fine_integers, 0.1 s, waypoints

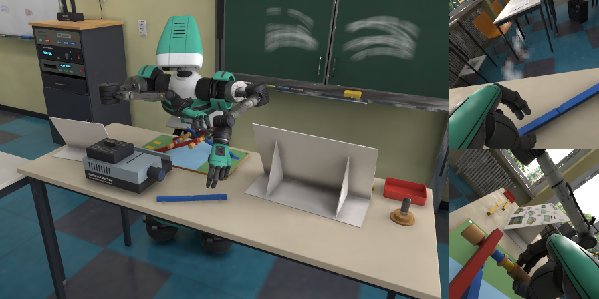R 454 232 102, 28 34 -90, 13 91 38, 16, tips 15 29 124, 24 60 126, 6 60 125, -10 42 56, -22 41 51. L 742 365 56, 6 -17 -98, -93 -36 1, 28, tips 14 -25 125, 23 -68 126, 6 -68 125, -10 -41 66, -21 -39 59. Base. Camera 1822 748 715, -87 -27 -42, -30 95 2
45410,23174,10179,2622,28244,5403,1582,1513,2886,12427,2396,5968,12595,557,5967,12518,-1048,4245,5605,-2181,4141,5061,74248,36461,5608,24979,-17035,2259,2800,1440,-2494,12466,2345,-6780,12551,615,-6809,12497,-990,-4064,6556,-2103,-3916,5946,0,0,0

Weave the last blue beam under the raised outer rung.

45377,23142,10169,2569,28325,5336,152,1746,4982,11729,2224,4881,12229,526,4996,12102,-1070,4267,5580,-2065,3972,5225,75803,36740,5414,25347,-16837,2180,2801,1460,-2444,12467,2343,-6783,12549,611,-6864,12492,-994,-4057,6504,-2149,-3917,5883,-4,-19,1
